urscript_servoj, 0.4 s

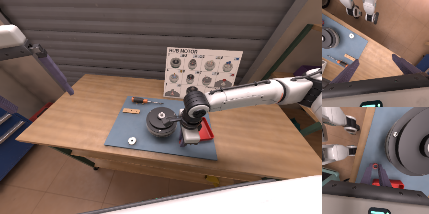R joints 85 41 -102 125 77 -80 1, 338 -139 25, 0 0 -100, 100 -10 0, 22. L joints 116 58 -90 102 108 -108 -109, 420 300 289, 0 0 -100, -40 92 0, 128. Torso joints 384. Base. Head -8 49. Camera 147 -11 510, 65 -9 -75, -14 -99 0
servoj([1.4819, 0.7206, -1.7832, 2.1864, 1.3524, -1.3892, 0.0197]) # right
rq_move(211) # right
servoj([2.0239, 1.0149, -1.5718, 1.7807, 1.8937, -1.8891, -1.9101]) # left
rq_move(0) # left
set_torso([0.384])
set_base([0.000, 0.000, 0.0000])
set_head([-0.1428, 0.8547])

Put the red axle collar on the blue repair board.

servoj([1.4802, 0.7202, -1.7848, 2.1853, 1.3494, -1.3875, 0.0196]) # right
rq_move(189) # right
servoj([2.0238, 1.0143, -1.5718, 1.7796, 1.8937, -1.8893, -1.9104]) # left
